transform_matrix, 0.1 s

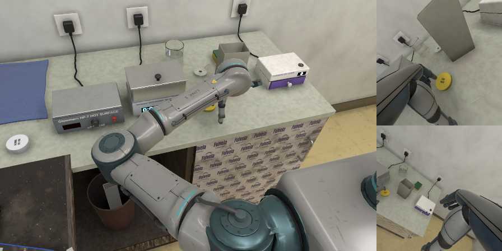R 439 -233 1223, -9 1 -100, 99 -6 -9, 93, tips 15 -10 122, 21 103 119, 4 105 123, -13 105 119, -28 101 98. L 550 55 801, -4 0 -100, -99 -12 4, 65, tips 15 10 122, 15 -103 118, 7 -37 86, -8 -31 78, -18 -32 70. Camera -65 348 1439, 64 -22 -73, -28 -96 5
right matrix: 0.058 0.994 -0.088 0.439 0.998 -0.057 0.008 -0.233 0.003 -0.088 -0.996 1.223; gripper: 0.093; thumb: 0.015 -0.010 0.122; index: 0.021 0.103 0.119; middle: 0.004 0.105 0.123; ring: -0.013 0.105 0.119; little: -0.028 0.101 0.098
left matrix: 0.116 -0.993 -0.037 0.550 -0.993 -0.116 0.001 0.055 -0.005 0.036 -0.999 0.801; gripper: 0.065; thumb: 0.015 0.010 0.122; index: 0.015 -0.103 0.118; middle: 0.007 -0.037 0.086; ring: -0.008 -0.031 0.078; little: -0.018 -0.032 0.070

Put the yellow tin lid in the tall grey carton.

right matrix: 0.058 0.994 -0.088 0.439 0.998 -0.058 0.008 -0.234 0.003 -0.088 -0.996 1.223
left matrix: 0.117 -0.992 -0.038 0.549 -0.993 -0.118 0.001 0.056 -0.005 0.038 -0.999 0.798; index: 0.015 -0.104 0.119; middle: 0.006 -0.036 0.086; ring: -0.008 -0.031 0.077; little: -0.018 -0.032 0.071
